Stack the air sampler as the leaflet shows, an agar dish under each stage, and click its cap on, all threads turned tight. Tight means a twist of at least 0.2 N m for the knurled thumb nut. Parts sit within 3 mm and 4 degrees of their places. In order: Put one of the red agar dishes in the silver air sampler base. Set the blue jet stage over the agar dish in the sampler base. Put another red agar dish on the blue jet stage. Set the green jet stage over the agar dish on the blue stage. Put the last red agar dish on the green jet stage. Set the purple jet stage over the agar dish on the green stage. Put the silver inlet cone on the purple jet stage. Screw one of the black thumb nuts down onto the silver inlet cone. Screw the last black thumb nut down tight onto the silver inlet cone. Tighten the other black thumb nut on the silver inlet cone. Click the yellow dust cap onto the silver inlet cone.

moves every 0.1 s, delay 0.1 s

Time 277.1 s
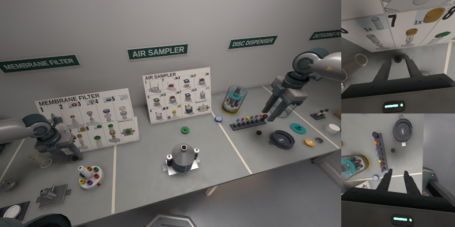C546 R612620357500600500498500400042e650540281 L375667327501600500597500526050e335558264

L500499499500500500500
hold
hold
L500493500
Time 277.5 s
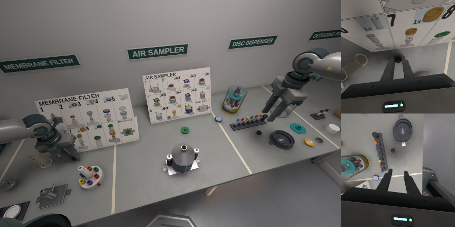C546 R612620357500600500498500400042e650540281 L375667327500600500597500526025e335558264

L501482500
L508469499500498500500
L521458498500495500500
L538454498500493500500
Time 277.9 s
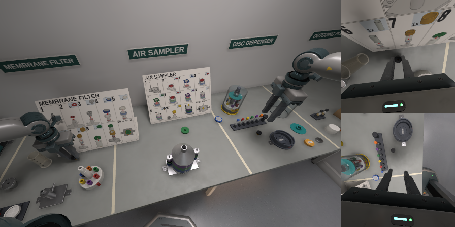C546 R612620357500600500498500400042e650540281 L376664327500600500596500526025e334558262

L554456499500492500500
L565462499500491500500
L572469498499491500500
L576473497499490500500
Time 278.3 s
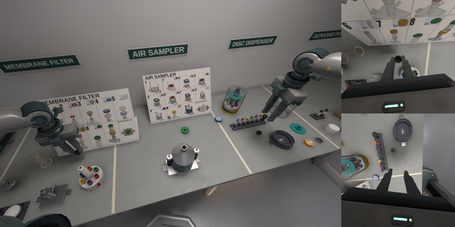C546 R612620357500600500498500400042e650540282 L389651327500600501594500534025e335556267

L577475496499491499500
L578476496500490499500
L578476495500490499500
L578477494500490499500e544483573
